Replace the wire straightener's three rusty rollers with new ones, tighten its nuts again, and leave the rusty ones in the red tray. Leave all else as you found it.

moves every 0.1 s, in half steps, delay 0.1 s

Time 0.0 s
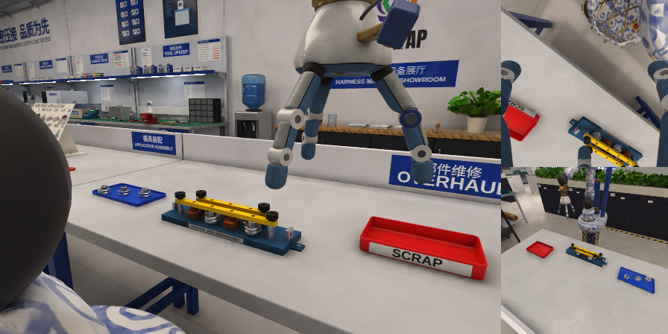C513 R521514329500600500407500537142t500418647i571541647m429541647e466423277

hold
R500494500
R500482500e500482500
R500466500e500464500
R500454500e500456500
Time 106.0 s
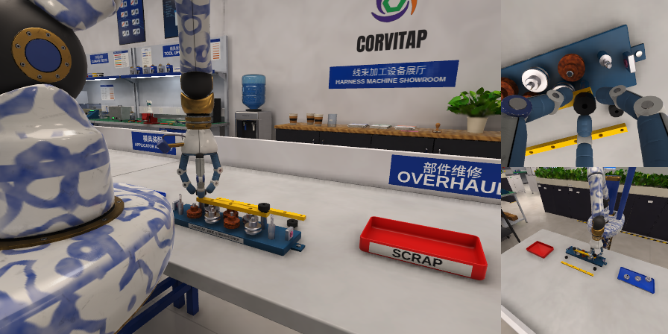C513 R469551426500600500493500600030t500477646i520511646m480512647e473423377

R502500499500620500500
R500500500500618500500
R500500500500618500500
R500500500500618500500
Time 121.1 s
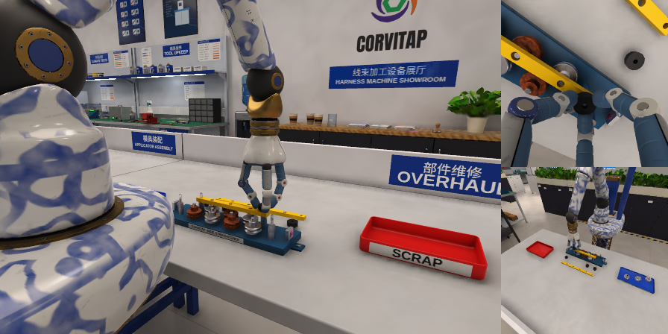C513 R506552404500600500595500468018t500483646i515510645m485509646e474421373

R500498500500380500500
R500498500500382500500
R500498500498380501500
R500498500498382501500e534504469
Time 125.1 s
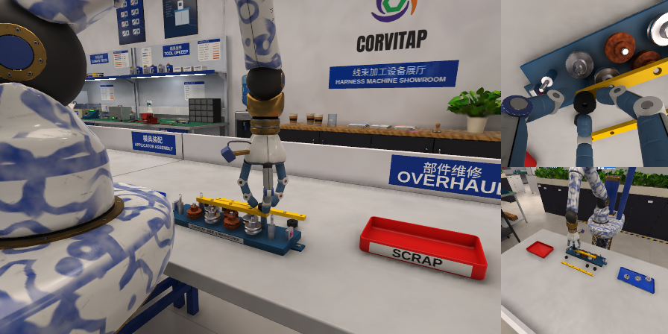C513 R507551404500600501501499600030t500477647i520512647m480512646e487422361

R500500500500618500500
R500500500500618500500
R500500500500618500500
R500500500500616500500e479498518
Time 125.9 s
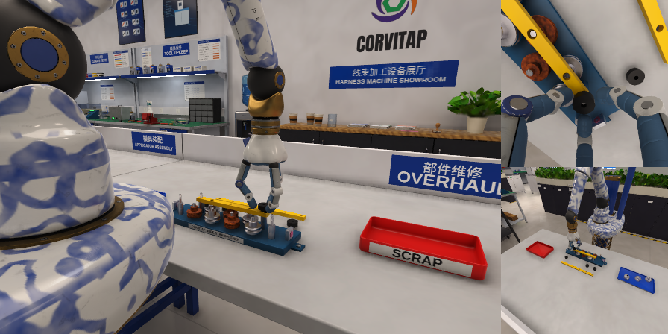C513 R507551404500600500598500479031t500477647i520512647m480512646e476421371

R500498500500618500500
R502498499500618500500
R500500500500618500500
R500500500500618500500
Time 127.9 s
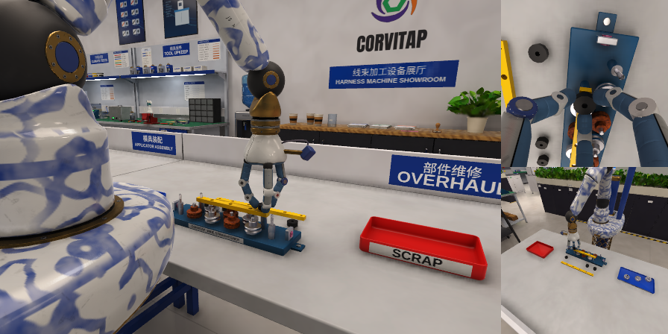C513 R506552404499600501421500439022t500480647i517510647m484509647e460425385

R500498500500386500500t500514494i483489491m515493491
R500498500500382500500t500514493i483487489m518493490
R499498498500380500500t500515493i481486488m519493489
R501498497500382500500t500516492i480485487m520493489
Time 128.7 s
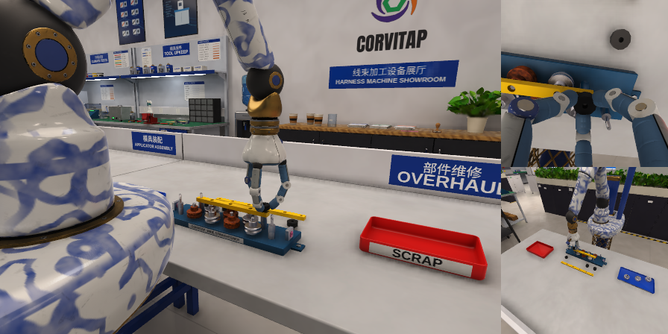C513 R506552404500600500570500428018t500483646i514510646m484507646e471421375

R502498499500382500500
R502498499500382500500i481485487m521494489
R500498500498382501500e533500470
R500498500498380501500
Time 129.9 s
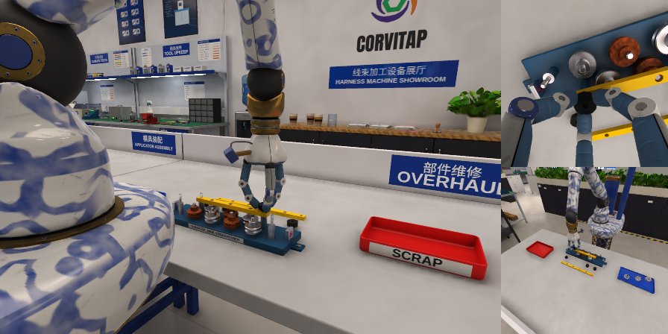C513 R507551404500600500469500595019t500483646i515509647m485509646e490423358

R497498499500382500500
R497498499500380500500
R497498499498382501500
R498498497498382501500
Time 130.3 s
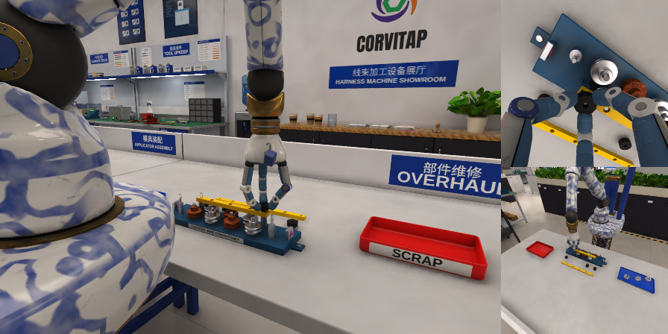C513 R507551404500600500406500534019t500483646i516509647m486509646e496426353

R498500497500382500500e533522467
R498498497500382500500
R498498497500380500500
R498500497500390500500t500515493i479485487
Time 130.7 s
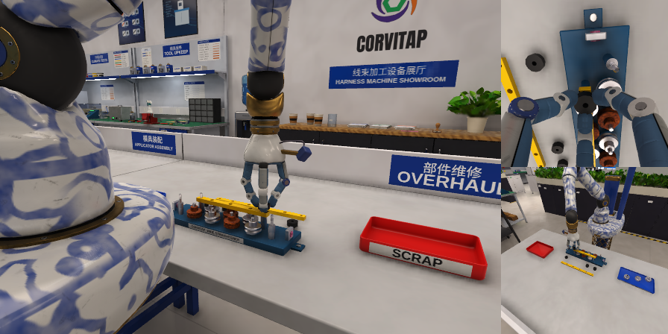C513 R507551404500600500414500449019t500483646i516509647m486509646e503430346

R500498496500432500500
R501498497
R501500497498496501500
hold
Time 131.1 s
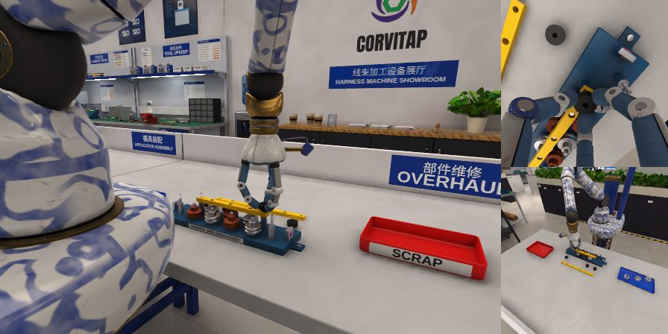C513 R507551404501600500452501412019t500483646i516509647m486509646e506433343

hold
R501498497500506500500t500512495i484489491m515495493
R501498497500508500500t500504499i494496498m505498498
R501498497500510500500t500499500i501500500m499500500
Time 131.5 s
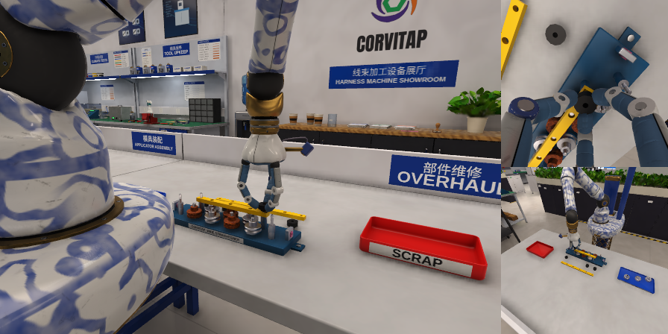C513 R507551404501600500452500412019t500483646i516509647m486509646e506434343

R501498497501520502500i501501500m499501500
R501500497501558502500t500498499i501501499m499501499
R501500497498598501500t500498499i502501499m499501499
R497500499498616501500t500497499i503502499m497501499e474478526
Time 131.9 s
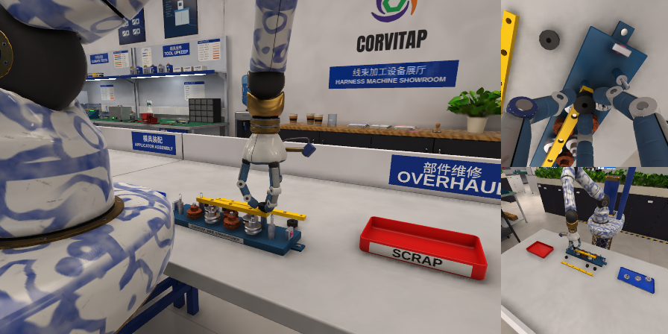C513 R507551404500600501434501425023t500480647i517510647m483511646e505432344

R498500501500620500500i503502500m497501500
R500500500500618500500
R500498500500616500500t500499501
R500498500500618500500
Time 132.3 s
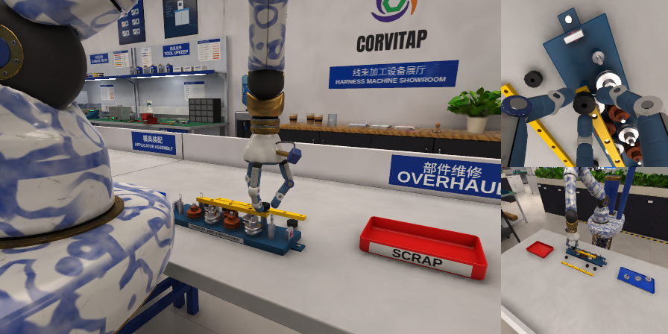C513 R507551404500600500400500502029t500478646i520511647m481512646e499427350

R500500500500618500500m499500501
R500500500500620500500
R500498500500618500500
R500498500500618500500
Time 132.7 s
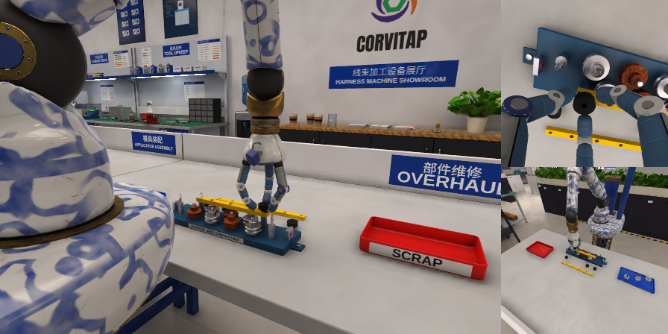C513 R507551404500600501439500579031t500477647i520512647m480512646e492423356

R500500500500618500500t500499500
R500500500500616500500e478496521
R500500500500616500500
R500498500500618500500
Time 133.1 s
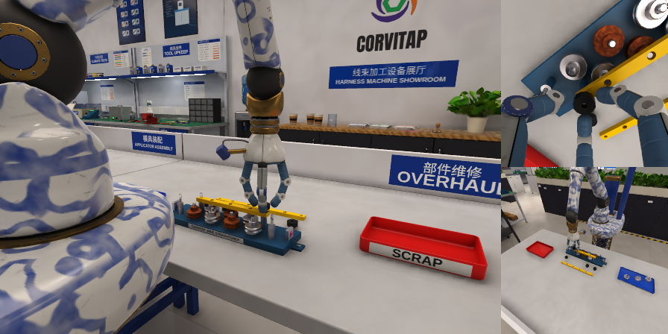C513 R507551404500600500523500597031t500476647i520512647m479512647e486422362

R500498500500620500500
R500500500500618500500
R500500500500616500500
R500500500500616500500
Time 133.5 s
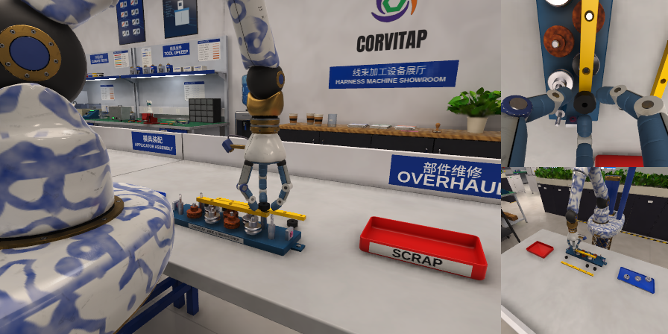C513 R507551404500600500590500543031t500476647i520512647m479512647e480421367

R500500500500618500500
R500500500500616500500
R500500500502616499500
R500500500502616499500
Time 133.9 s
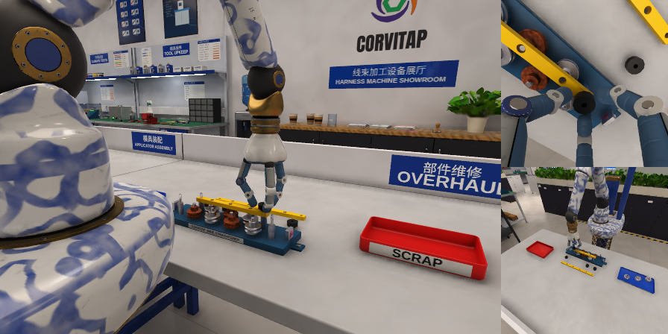C513 R507551404499600500590501457031t500476647i520512647m479512647e474421372

R499500498500618500500
R500500500500616500500e476506522
R500500500500618500500
R500500500500618500500
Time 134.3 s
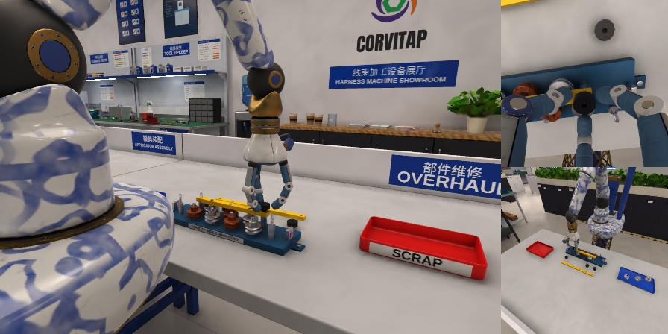C513 R506551404500600501524501403031t500476647i520512647m479512647e468422377

R500500500500618500500
R500500500500616500500
R500500500500610500500
R500500500500568500500
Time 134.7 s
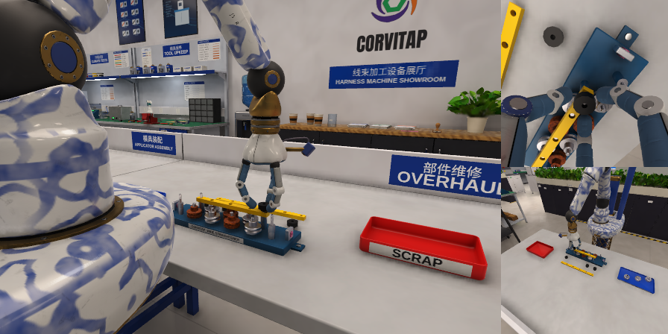C513 R506551404499600501440500420031t500476647i520512647m479512647e462424383

R500498500500524500500
hold
hold
R498500501500502500500t500504500i497499500m503498500
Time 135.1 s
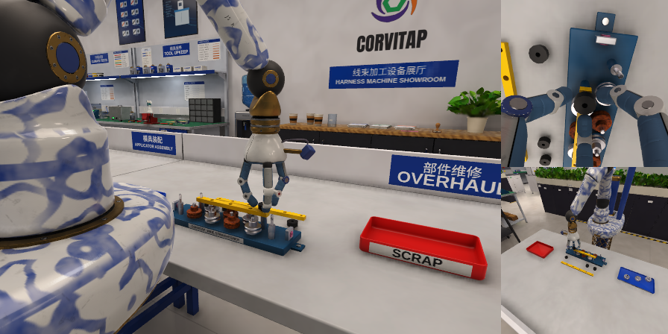C513 R506551404499600501418500442031t500476647i520512647m480512647e459425385

R500502500500504500500t500506500i495498500m504497500
Ri495497500m505497500
R500500500500496500500t500506500i495497500m505497500
R500498500500494500500t500506500i500499500m501500500
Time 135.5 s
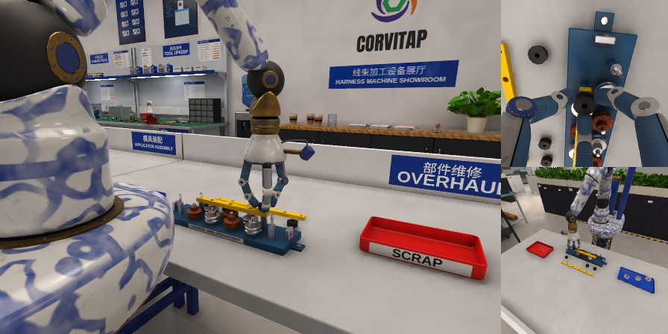C513 R506552404499600501417500444023t500481647i517510647m482510647e459425385

R500500500500486500500t500506497i492495496m508496496
R500500500498446501500t500512493i485491491m515491491
R499500498498404501500t500516490i479487486m521488486
R499498498500386500500i480487488m520489488e532484468
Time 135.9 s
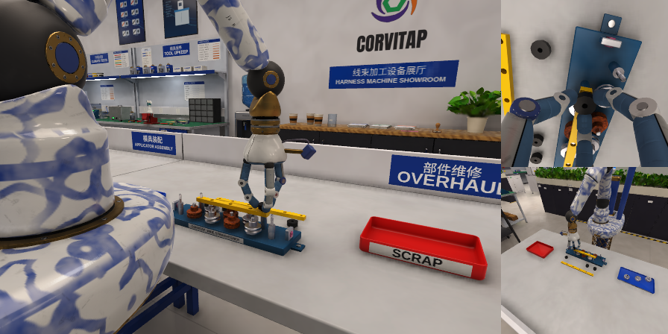C513 R506552404499600500430500428020t500483647i516510647m484509647e461425384

R499498498502380499500
R500498500500382500500t500516492i482488489
R500496500500382500500
R500498500500380500500
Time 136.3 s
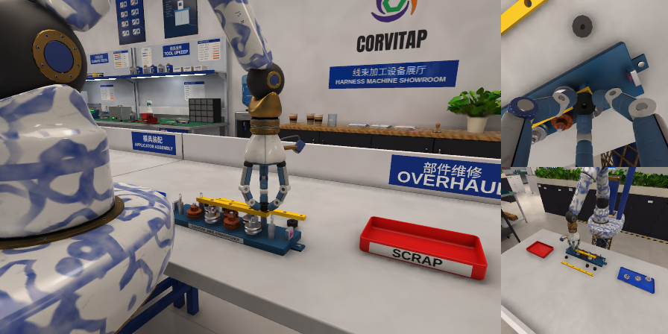C513 R506552404500600500510500401019t500483646i515510646m485509646e467422378

R499498498500380500500
R500498500500382500500
R500498500500380500500
R499498498500382500500
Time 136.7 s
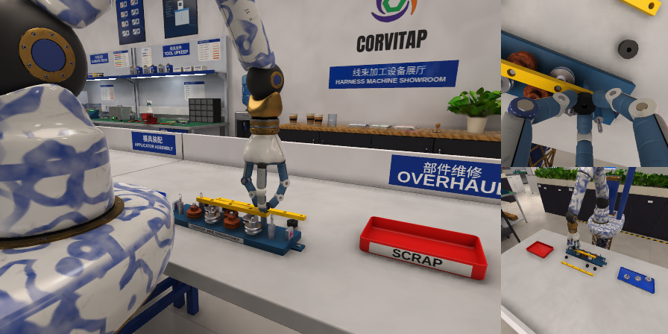C513 R506552404500600500584500446019t500483646i515510646m485509646e473421373

R499498498498384501500i482487489
R500498500498382501500
R500498500500380500500
R499498498501380502500
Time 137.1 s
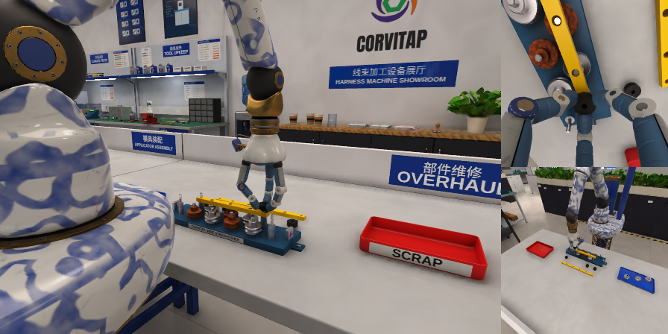C513 R506551404500600500595500531019t500483646i515510646m485509646e479421368

R500498500498382501500
R500498500500382500500e531504471
R500498500500382500500
R500498500500384500500i483486488m519489489
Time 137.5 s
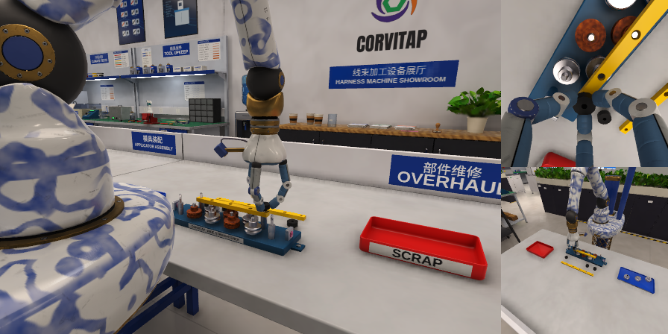C513 R507551404500600500534500594019t500483646i515510646m485509646e485422363

R500498500500380500500
R499498498500382500500
R499498498500382500500
R500498500500382500500
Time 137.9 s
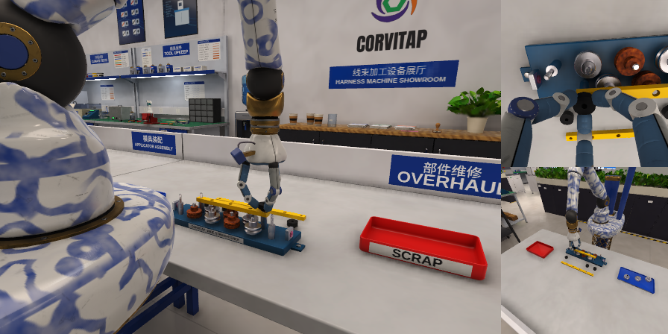C513 R507551404500600500448500585019t500483646i515509646m485509646e491423357

R500498500500382500500
R500498500500382500500
R499498498500380500500e535522466
R499498498500380500500
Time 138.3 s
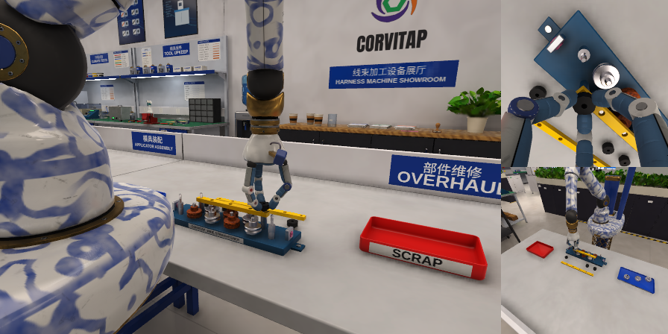C513 R507551404500600500401500513019t500483646i515509646m485509646e497426351

R500498500500382500500
R500498500500382500500
R499498498500388500500
R499498498500430500500
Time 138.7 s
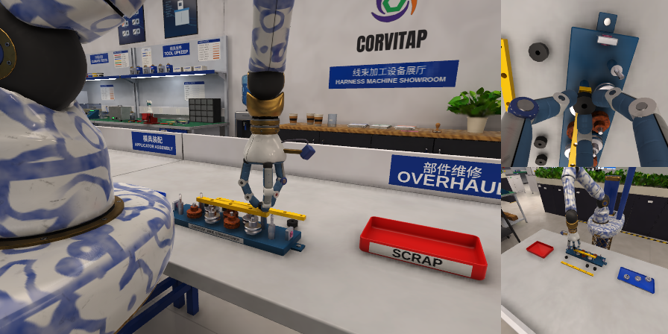C513 R507551404500600500428500431019t500483646i515509646m485509646e505432344

R500498500500476500500
hold
Rm518488490
Rt500512494i487490492m513491493
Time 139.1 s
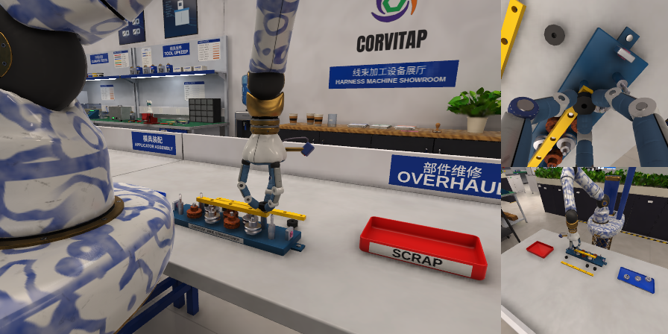C513 R507551404500600500452500412019t500483646i515509646m485509646e507434343

R500498500500502500500t500504498i495496498m505497498
R500498500500506500500t500499500i501500500m500501500
R500498500500510500500t500499500i501501500m499501500
R500498500500518500500t500499500i501501500m499501500
R499498498500556500500t500498499i501501499m498501499
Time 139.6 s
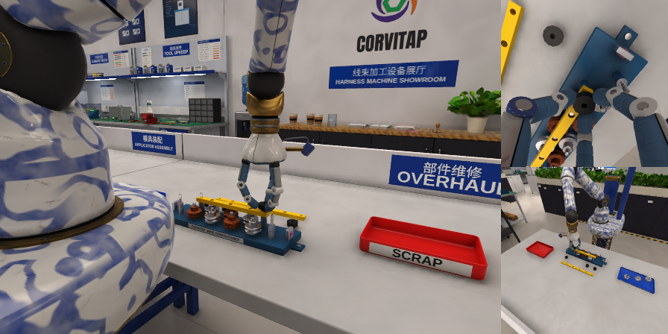C513 R507551404500600500449500414023t500481647i517510647m484510647e506433343

R499500498500596500500t500497499i502502499m497501499
R500500500500616500500t500497500i502501500e475478523
R500498500500618500500t500498500m499500500
R500498500500618500500m499500500
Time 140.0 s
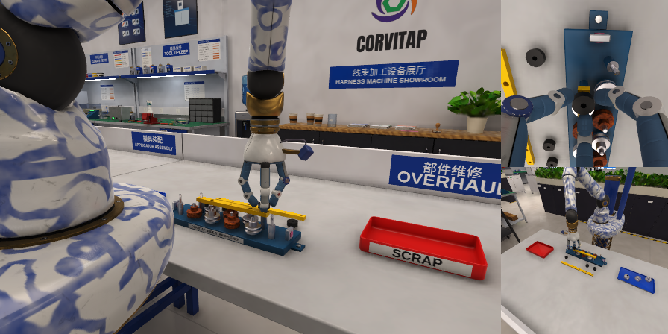C513 R507551404500600500409500459028t500478646i518511646m481511646e502429347

R500500500500618500500i501500500
R500500500500618500500
R500498500500618500500m499500500
R500498500500616500500m499501501
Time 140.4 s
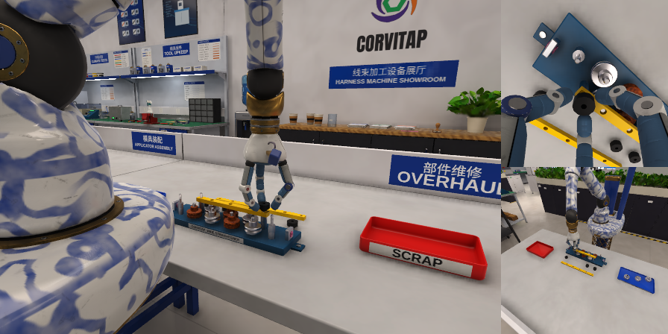C513 R507551403500600500411500546029t500477646i519511646m480511646e495425353

R501500502500618500500
R500500500500618500500
R500498500500618500500
R500498500500618500500
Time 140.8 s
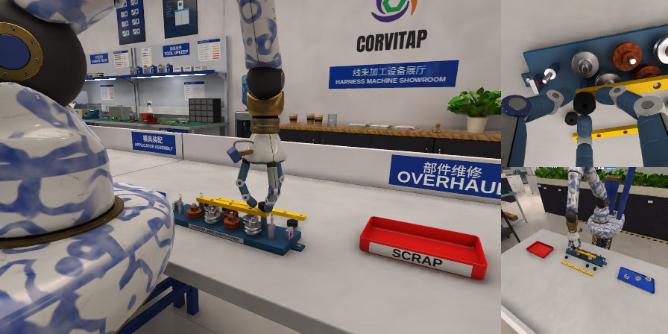C513 R507551404500600500479500598031t500477646i520511646m479512647e488422359

R500500500500616500500
R500500500500618500500
R500500500500618500500e479498518
R500500500500618500500
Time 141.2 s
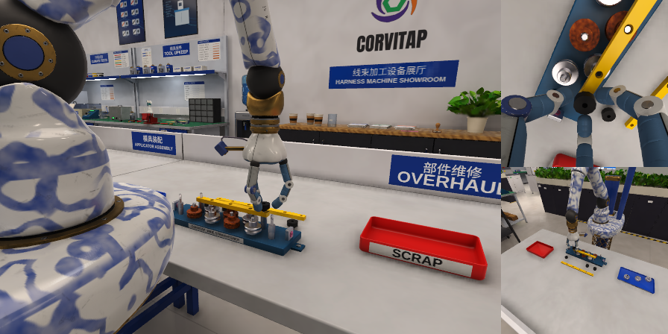C513 R507551404500600500562500578031t500477646i520511646m479512647e482421365

R500500500500616500500
R500498500500618500500
R500500500500616500500
R500500500500618500500
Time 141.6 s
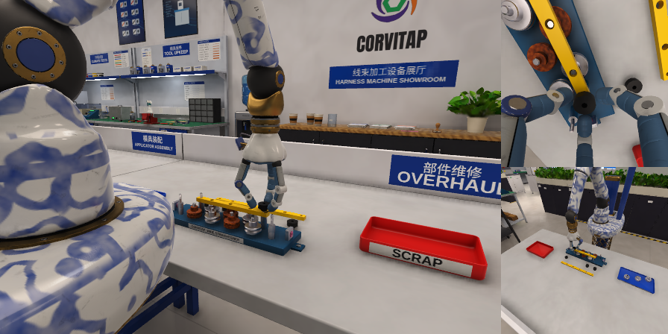C513 R506551404499600500600501500031t500477646i520511646m479512647e477421369

R500500500500618500500
R499500498500616500500
R499500498500618500500
R500500500499618498500
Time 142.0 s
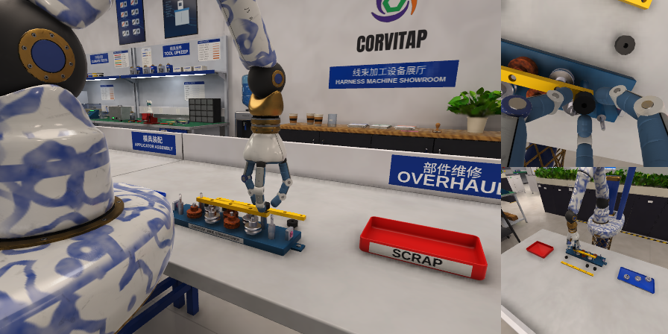C513 R506551404499600501564501423031t500477646i520511646m479512647e471421374

R500500500499616498500
R500500500500618500500e476506522
R500500500500618500500
R500500500500618500500
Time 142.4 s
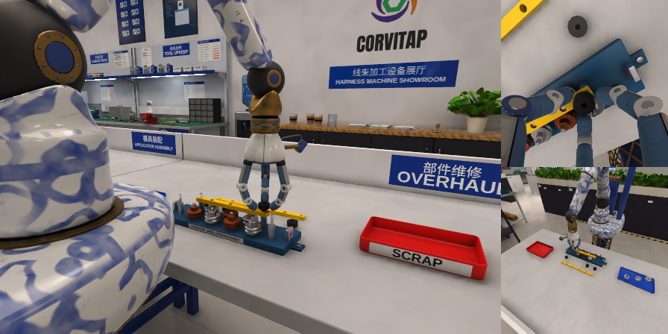C513 R506551404499600501480500402031t500477646i520511646m479512647e465423380

R498498501500610500500
R500500500500570500500
hold
R500500500
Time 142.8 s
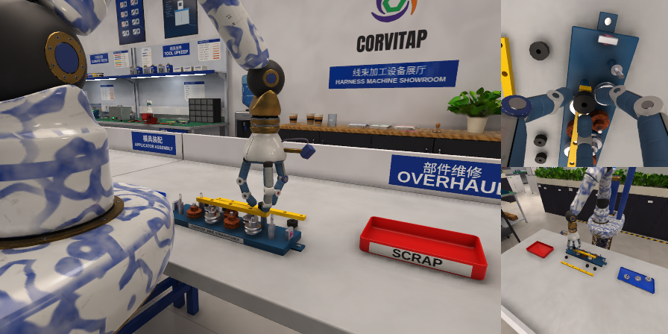C513 R506551404499600501419500441031t500477646i520511646m479512647e460425385

R500500500500500500500
hold
R500500500t500502501i498499501m503498500
R499498498500502500500t500504501i497498501m505497500
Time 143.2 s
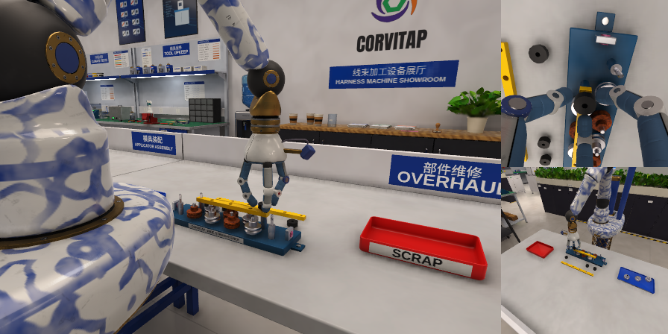C513 R506551404499600501418500442031t500477646i520511646m479512647e460425385

R499498498500504500500t500504500i496498500
R500500500500500500500t500506500i495497500m505497500
R500500500500496500500t500501500i495497500m505497500
R500500500500494500500t500502499i498499499m502499499
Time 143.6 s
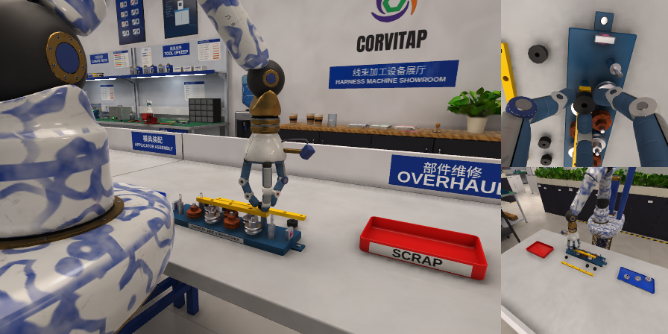C513 R506551404499600501418500443022t500481647i516509647m484510647e460425385

R500500500500486500500t500507496i491495495m509494495
R500502500500448500500t500514493i484491490m517491490
R500500500499404498500t500517492i480488487m521489487
R500498500500384500500
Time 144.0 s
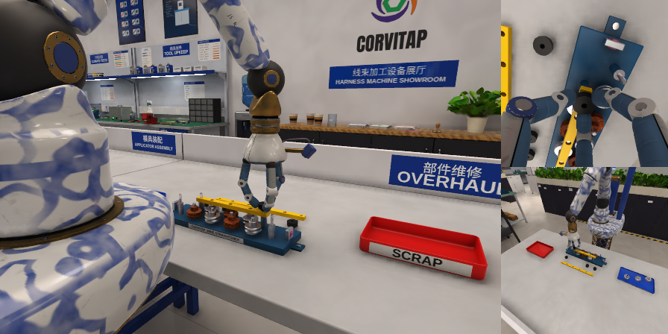C513 R506551404499600501438500422019t500482646i515509646m484508647e461424384

R500498500500382500500
R500498500500382500500
R499498498500382500500
R499498498500380500500
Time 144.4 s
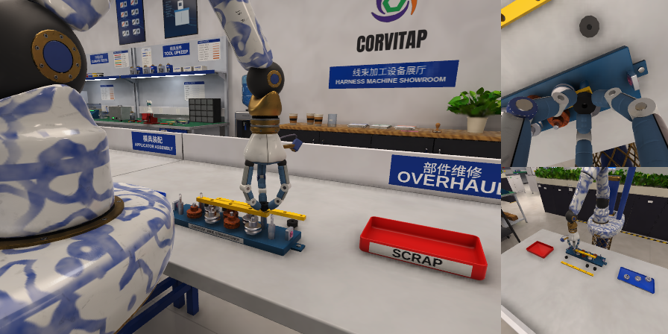C513 R506551404500600500522500402019t500482646i515509646m485508646e467422378

R500498500500382500500e533494470
R500498500500382500500
R499498498500382500500
R499498498500380500500
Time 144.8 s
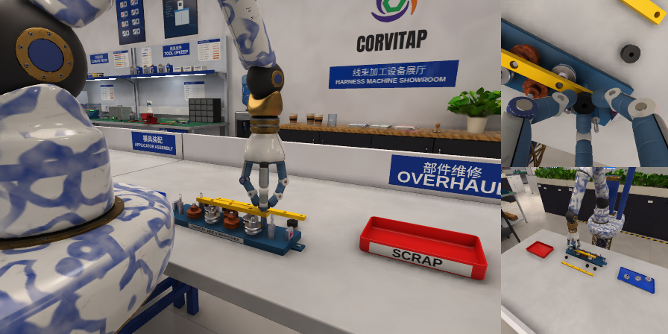C513 R506551404500600500590500455019t500482646i515509646m485508646e473421372

R500498500498380501500
R500498500498382501500i482487488m521491488
R500498500500382500500
R499498498500382500500
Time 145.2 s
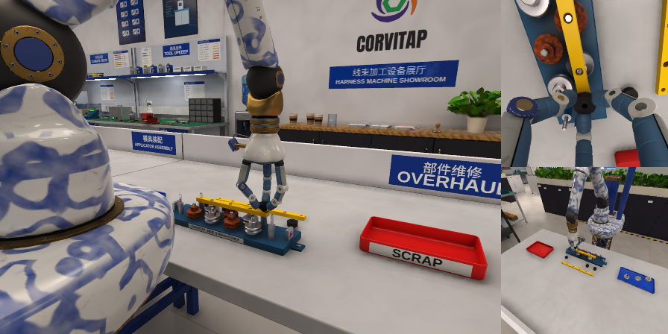C513 R506551404500600500590500543019t500482646i515509646m485508646e479421368

R500498500500382500500
R500498500498380501500
R500498500498380501500
R500498500500382500500
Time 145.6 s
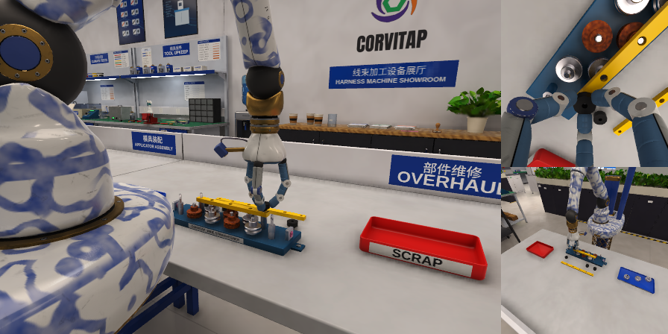C513 R507551404500600500523500597019t500482646i515508646m485509646e484421362

R499498498501382502500
R499498498501382502500e535510466
R499498498500380500500
R499498498500380500500
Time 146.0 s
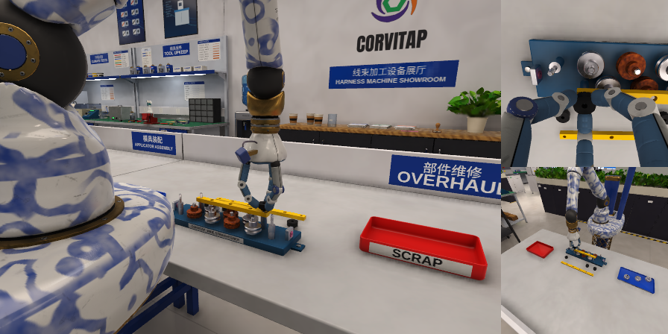C513 R507551404500600500439500579019t500482646i515508646m485509646e491423356

R499498498500380500500
R499498498500382500500
R500498500500382500500i479491488m519488488
R500498500500380500500i479494489m518486488
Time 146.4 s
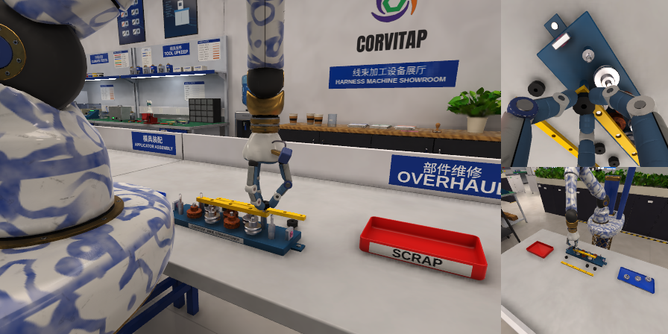C513 R507550403500600500400500503018t500483646i516505645m487511646e497426350

R499500498500380500500
R499500498500380500500e536530470
R500500500500388500500
R500500500500432500500i479495489m518486488
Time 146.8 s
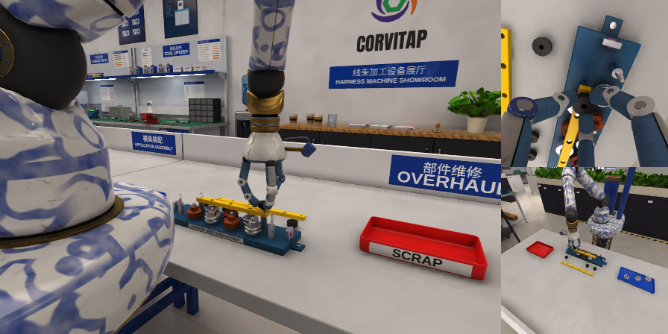C513 R507550403500600500436500423018t500483646i515506646m486511646e504431344

R498500501500476500500
hold
hold
R499490498
